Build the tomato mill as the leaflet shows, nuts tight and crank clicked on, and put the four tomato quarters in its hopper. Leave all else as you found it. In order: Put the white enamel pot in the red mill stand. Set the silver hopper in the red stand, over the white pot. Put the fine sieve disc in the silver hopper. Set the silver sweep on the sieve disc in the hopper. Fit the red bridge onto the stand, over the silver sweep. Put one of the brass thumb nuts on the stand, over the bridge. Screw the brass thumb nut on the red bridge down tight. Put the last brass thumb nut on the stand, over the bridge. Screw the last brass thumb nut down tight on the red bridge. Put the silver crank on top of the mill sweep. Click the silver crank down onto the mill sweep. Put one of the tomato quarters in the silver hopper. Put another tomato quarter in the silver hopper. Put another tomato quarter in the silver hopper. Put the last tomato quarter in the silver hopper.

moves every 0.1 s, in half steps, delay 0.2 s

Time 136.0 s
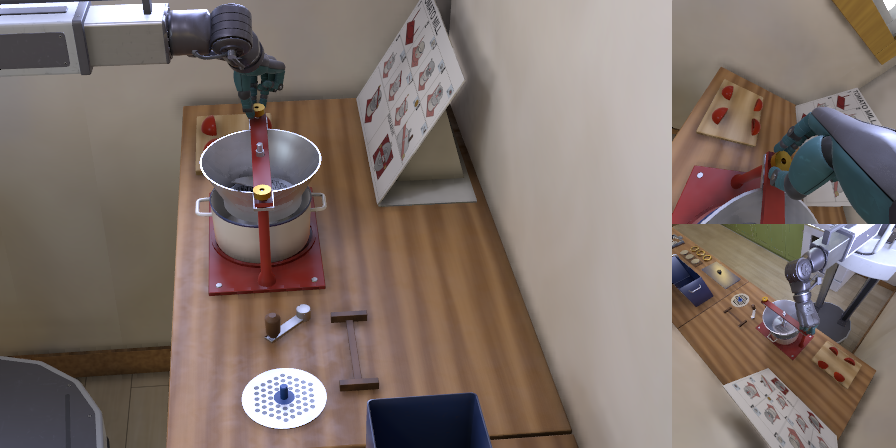C536 R463740671501600499536500593019t515528622i524560622m506565622r492529564l483531557e432690643

R503500501500608500500t505529487i497485495m499484493
R502500499501608497500t506530487i497484495m499482492
R500500500501608497500
R500500500500610500500t506529487
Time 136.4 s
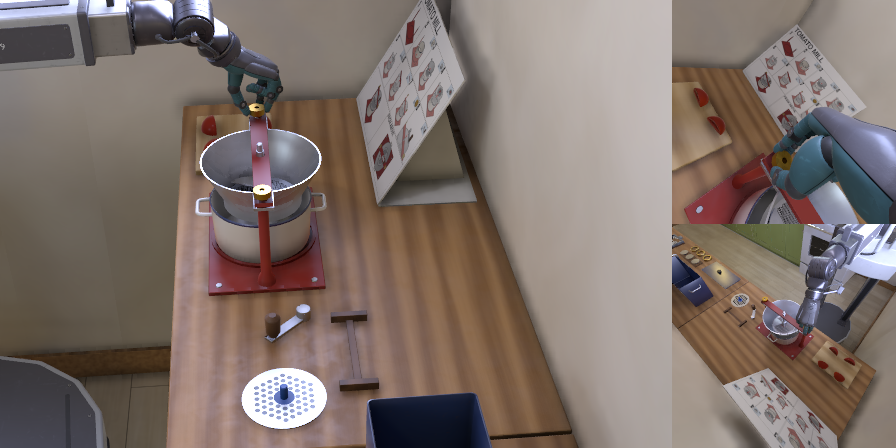C536 R464740672500600500591500541018t513530621i524560622m507566623r492529564l483530557e415690653

R500502500500610500500
R499500498500610500500t506526489i497485495m499482492l501501500
R499500498499610503500t506524490i497486496
R499500498499610503500m499483492
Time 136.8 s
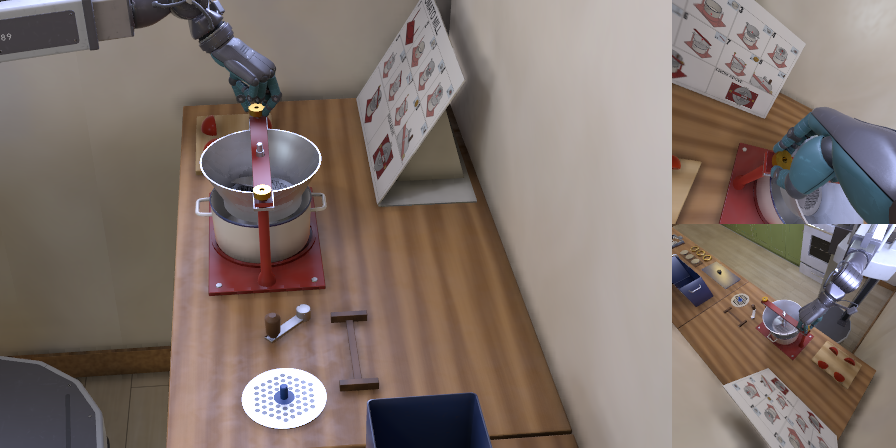C536 R464740672501600501592499461018t513530621i524560622m507567623r492529564l483530557e413690671

R497502499501610502500t503518493i497488497m499487495
R496502500501610502500t500507498i499496499m499496499
R496500502500606504500t499500500i501500500m500501500r500500501l500499500
R496500502500586504500t499500500i500501500m500501500r500500501
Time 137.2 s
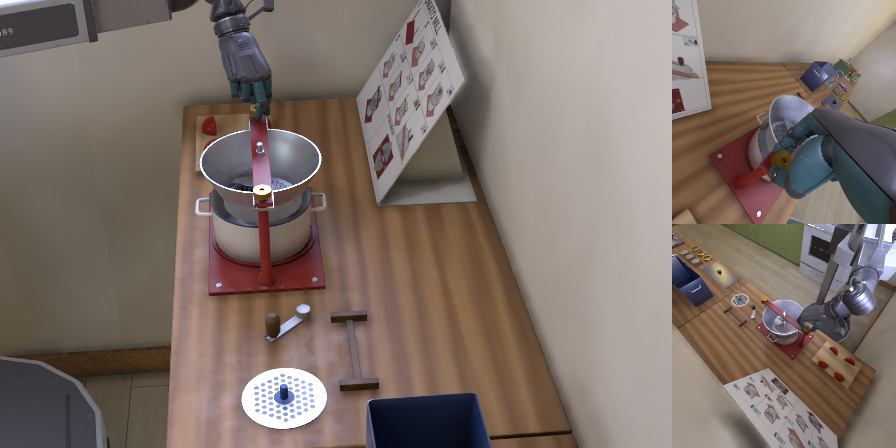C536 R465740671503600501533500406019t516530621i524561623m507566622r492529564l483531556e428690686

R496500502502556504500t499499500m500501500r500499500
R498500501502504504500r500500499
R498500501500452504500t499497500i499501500m500502500l500501500
R497500504499416503500t499494500i499506500m500506500r500500503l500501504
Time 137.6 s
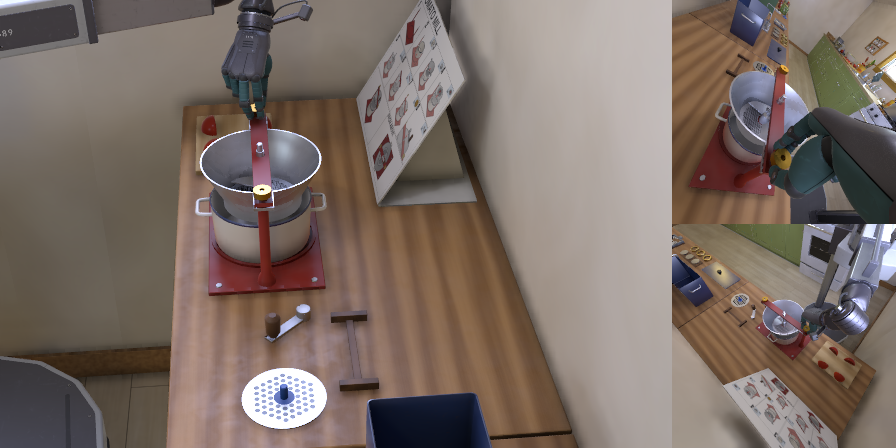C536 R465740671502600500471500404023t515529622i525565623m507570623r492529565l482530556e445690690

R499500503498398501500t500493500i499510499m500507499r500501506l500500505
R499500503498390501500t500495500i498509498m499504499l500500509
R498500501498388501500i499503499m499500500r499503506l501500507
R497500499499388498500i500499500m500498500r499502505l500501507
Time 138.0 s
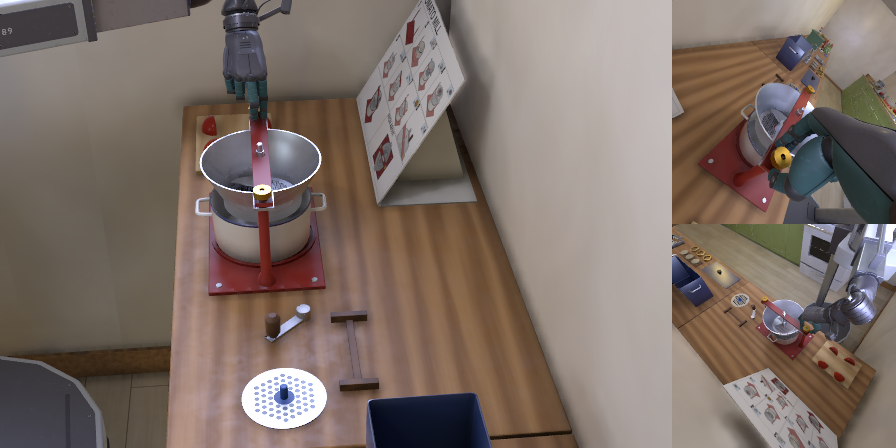C536 R464740672501600500524500403034t515524622i524571624m507575623r492529567l482531559e431690688

R497500499499390498500m500497500r499502504l500502506
R499500498499390498500i500498500m500498500r500501503
R498500496500388500500i500499500r500500502
R498500496500388500500t500501500
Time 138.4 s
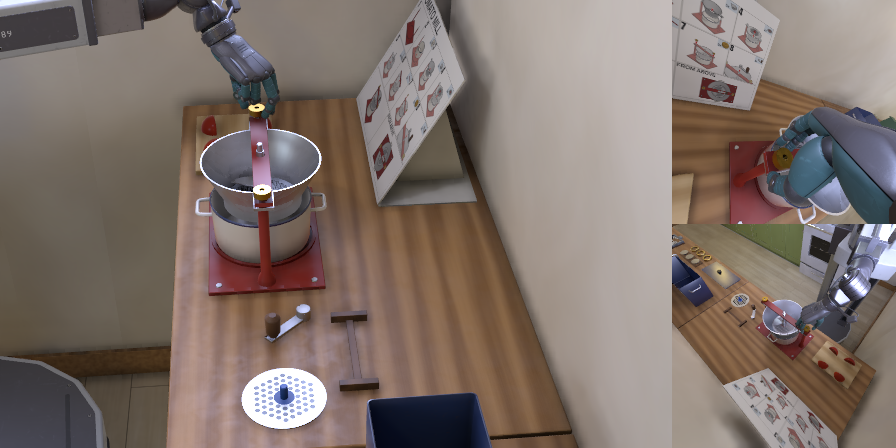C536 R464740672500600500588500453038t515522622i524574623m506574623r491531575l482531568e414690674

R500498496499390498500r500499501l500500501
R502498495499390498500
R503500496500388500500
R504500498501388502500l501500501
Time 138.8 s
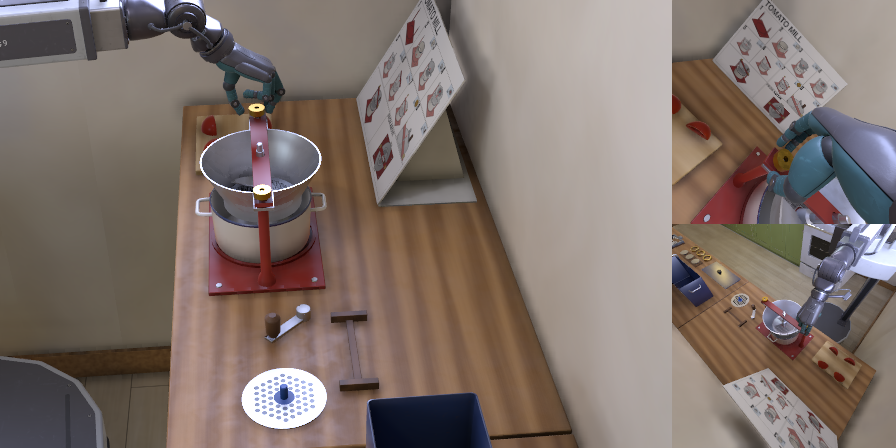C536 R463740672500600499594500534036t515522622i524573623m506573623r491532577l482532570e414690655

R503500496503394501500t500501500i500499500m500499500
R504500495503418501500t500504500i500496500m500495500
R506500495502452504500t500508500i500492500m500492500
R504500495502498504500t500510500i500490500
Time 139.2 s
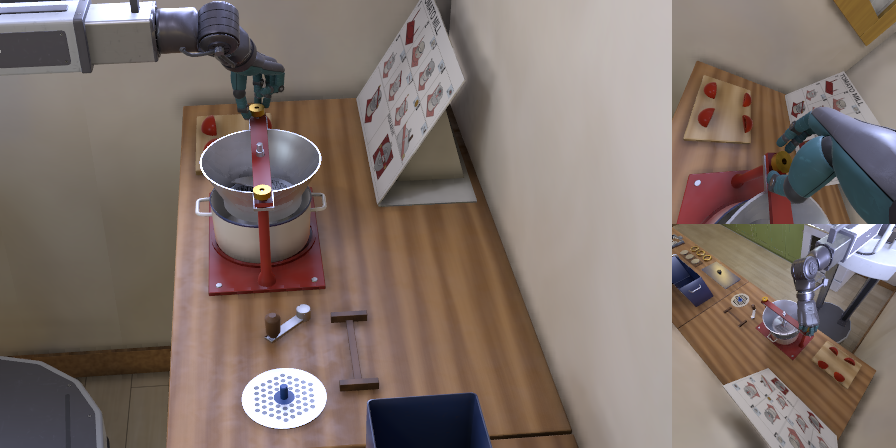C536 R463740672501600499539501592036t515522622i524573623m506573623r491531578l482532570e430690644

R504500498501538502500t500504500i500495500m500495500
R503500501500574500500t500500499i500497500m500499500
R501502502500598500500t502512496i499495498m500493497r500500498l501500499
R501502502500608500500t504524491i498489497m499487495r500499496l501499497
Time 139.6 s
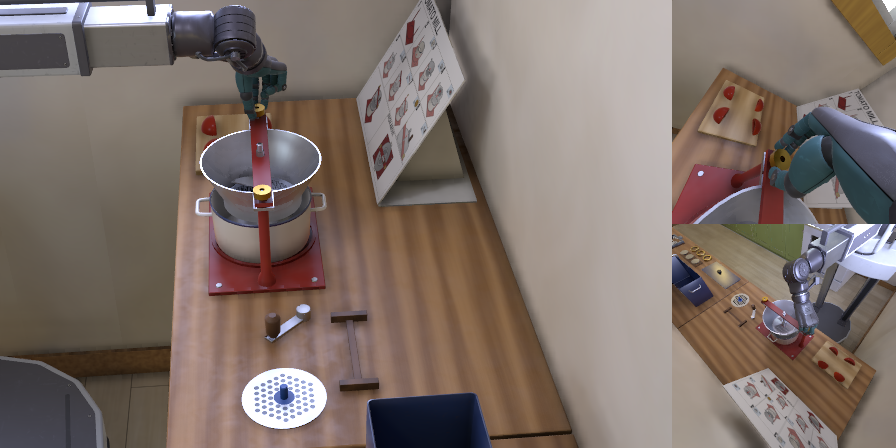C536 R464740671500600500534500594023t514528622i524565623m506567623r491531578l482532570e433690642

R503500501500610500500t505532486i498485495m499483492l502499496
R503500501499610498500r500499496l502499496
R503500501497610499500i498485495m499482492r500499496l502500496
R503500501497608499500i497485496r500499496l501499496
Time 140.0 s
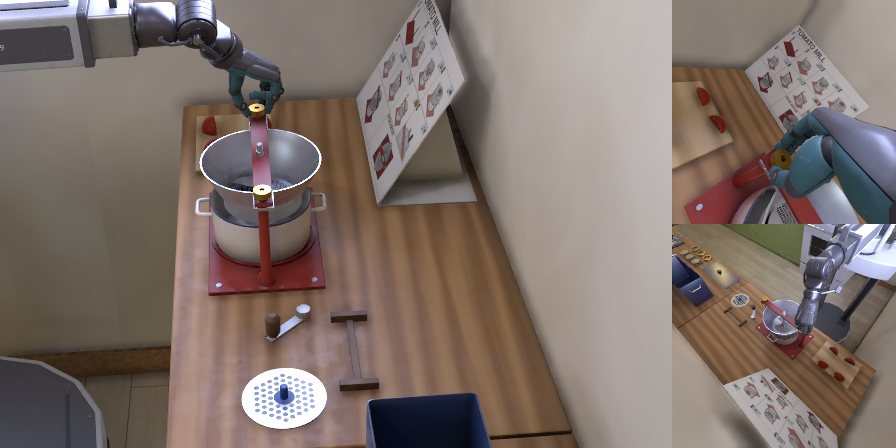C536 R464740671498600500590501543020t515530621i524563623m506566623r492530576l482531568e417690652

R503500501497610499500r500499496l501499496
R504500500498610501500r500499496l501499496
R504500500498610501500r500499496
R504500498498610501500r500499496
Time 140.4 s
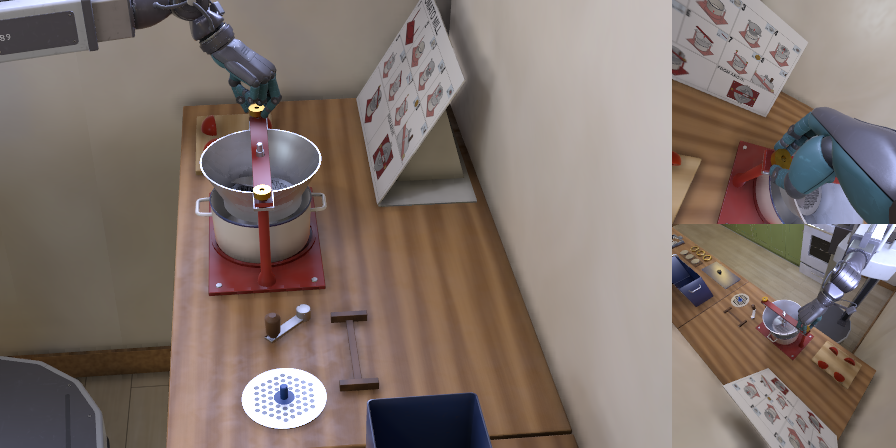C536 R464740671499600501592501462019t515531621i524563623m505566623r492529572l484530562e414690670

R504500498498612501500t502523491i498488497m500486495
R504500498499612503500t501508498i499496499m500495499r500501500
R502500499499606503500t500499500i500501500m500501500r500501502l500500501
R502500499500586504500
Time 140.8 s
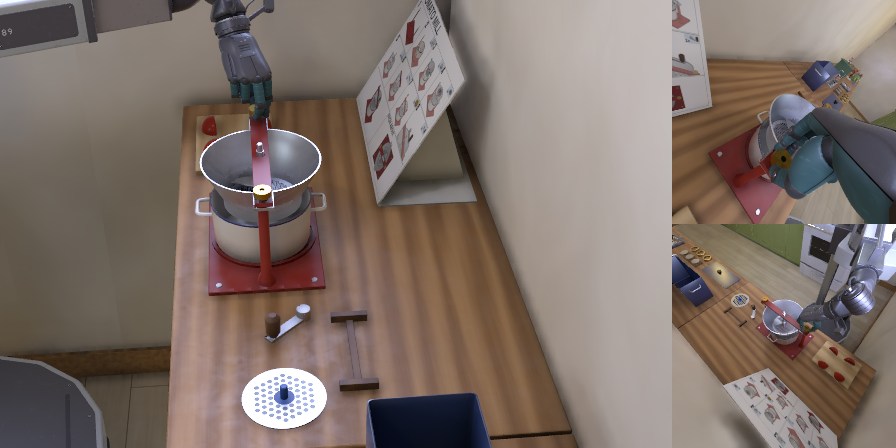C536 R465740671501600501533501406019t515530621i523563623m505566623r492528568l484529559e429690686

R502500499500558504500
R502500499499504503500t500499500i500501500m500500499
R500500500499452503500t500497500i500503500m500502500
R498500501501416502500t500493500i500508500m500506500r500500502l500500503
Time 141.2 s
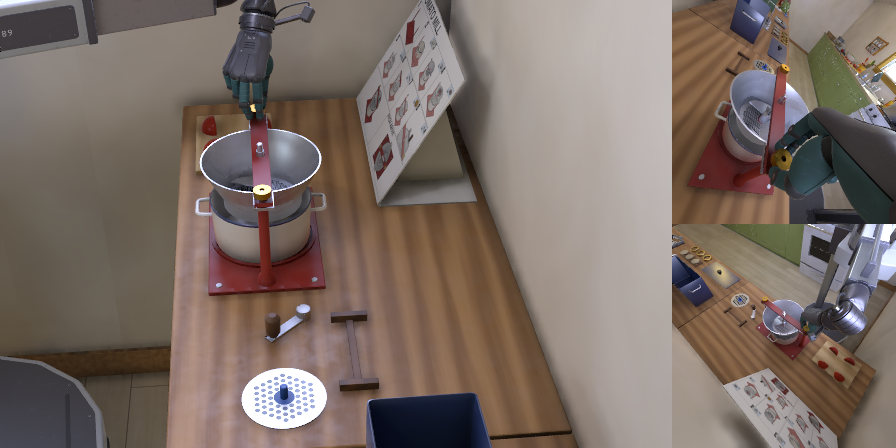C536 R465740671501600500470500405024t515528622i524565623m505569623r492529570l484529560e446690689

R501500502500398500500m501506500r499501503l499502506
R500498500500392500500t500496500i500504500m501503500r499502505l499502506
R498498501500388500500m501500500r499502504l500501504
R497500499501388497500r500501503l500501502
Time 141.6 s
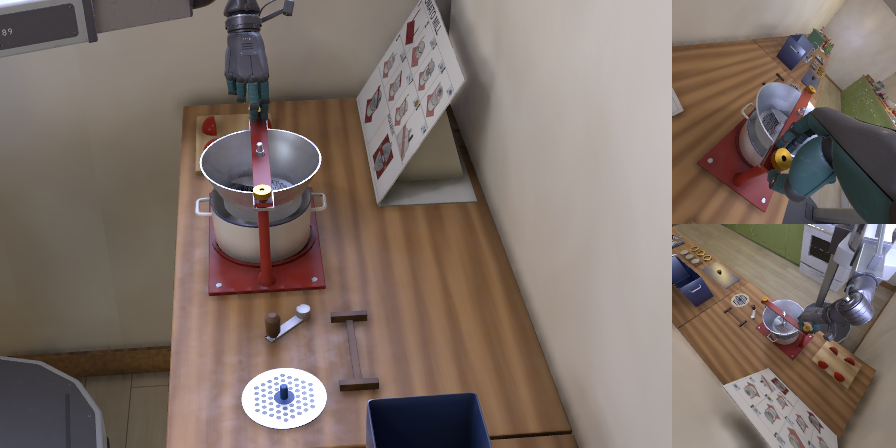C536 R465740671499600500524500403035t515523622i524572623m505574623r492529572l483530563e432690687

R499500498501390497500m500499500r500500502l500501502
R499498498502390499500r500500502l500501503
R499498498502390499500l500501504
R501500497501390497500
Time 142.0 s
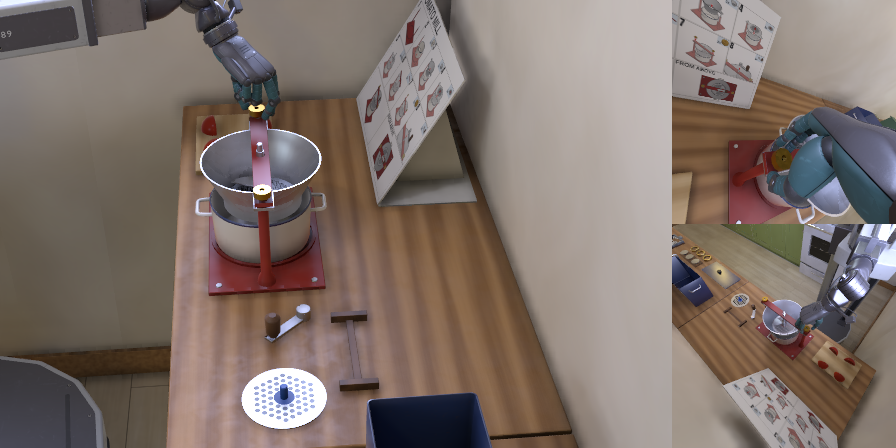C536 R464740672499600499588501453037t515522622i524573623m506574623r491531577l483531567e415690673

R502500495504390498500
R502498495504390500500
R503498496502388499500
R503500496502388499500
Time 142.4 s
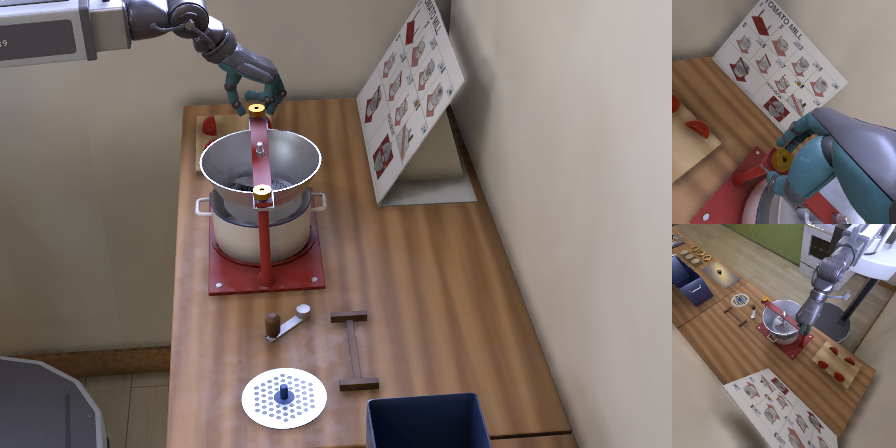C536 R464740671499600499594502534036t515522622i524573623m506573623r491531579l482532570e415690655

R503500496503394501500t500501500i500497500m500498500
R504500498503420501500t500505500i500494500m500495500
R504500498503450501500t500508500i500494500m500492500
R501500497501474502500t500510500i500494500m500495500
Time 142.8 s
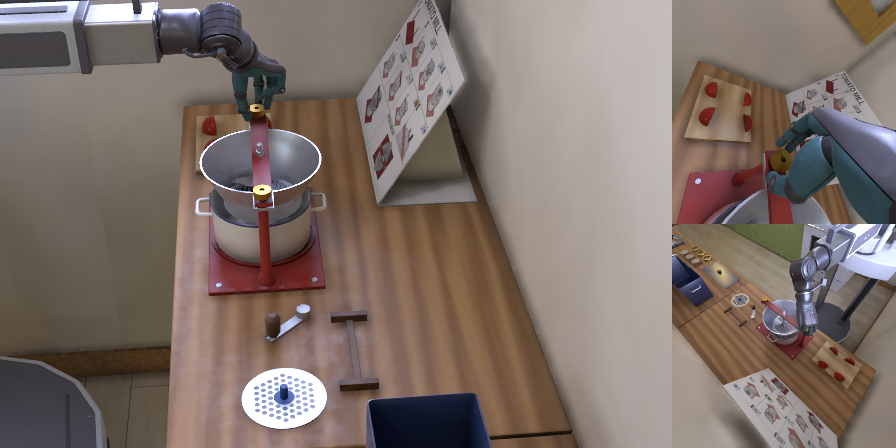C536 R464740671500600499539501592036t515522622i524572623m506573623r491531579l482532570e431690643

Rt500503501i500494500m500495500
Rt500503499i500496499m500497499r500500499
Rt502516494i499491498m500490496r500499496l500500498
Rt503528488i498486496m500485493l501499496
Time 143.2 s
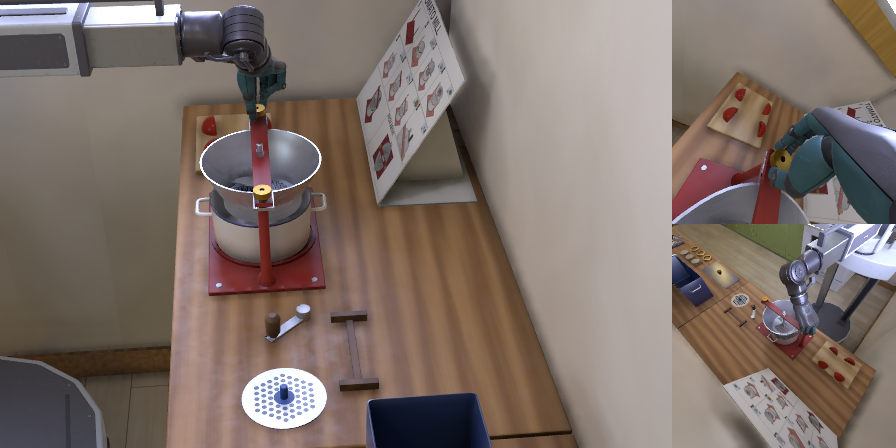C536 R464740671500600500515500599023t515528622i524565623m506567623r491531579l482532570e438690642

R502500499t504530486i498485495m499484493r500499496
R502500499500512500500t504531486i497484495m499482493r500499496l502499496
R502500499500534500500r500499496l501500496
R503500501500562500500t503530486r500499496l501500496
R502500499500590500500r500499496l501500496
